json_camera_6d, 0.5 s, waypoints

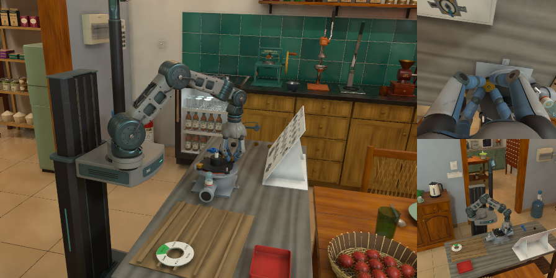R 103 74 1544, -3 94 34, -78 19 -59, 19, tips 0 -15 156, 22 0 157, 0 23 158, -16 0 156. Base. Camera 705, 3 -94 -34
{"arm": {"position": [0.103, 0.074, 1.544], "rotation": [0.625, 0.284, -0.727, -0.780, 0.194, -0.595], "gripper": 0.019, "thumb": [0.000, -0.015, 0.156], "index": [0.022, 0.000, 0.157], "middle": [0.000, 0.023, 0.158], "ring": [-0.016, 0.000, 0.156]}, "base": [0.000, 0.000, 0.000]}

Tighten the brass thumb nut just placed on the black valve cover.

{"arm": {"position": [0.101, 0.074, 1.540], "rotation": [0.625, 0.284, -0.727, -0.780, 0.193, -0.595], "gripper": 0.040, "thumb": [0.000, -0.030, 0.157], "index": [0.030, 0.000, 0.158], "middle": [0.000, 0.030, 0.158], "ring": [-0.029, 0.000, 0.156]}, "base": [0.000, 0.000, -0.001]}
